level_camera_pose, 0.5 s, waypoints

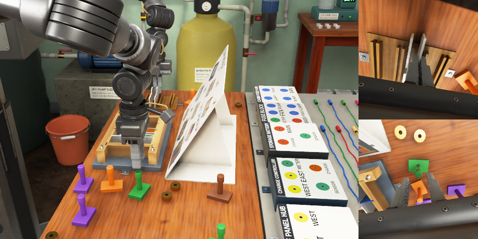R -110 517 800, 0 100 0, -10 0 -100, 34. L -94 581 1399, 0 100 -1, 100 0 -10, 3. Base. Camera 624, -1 45 89, 100 2 0
R472629450500600500490500400034 L477645600500600499600500490003 B500500500

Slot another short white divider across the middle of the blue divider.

R472629450500600500490500401034 L477624600500600499600500490000
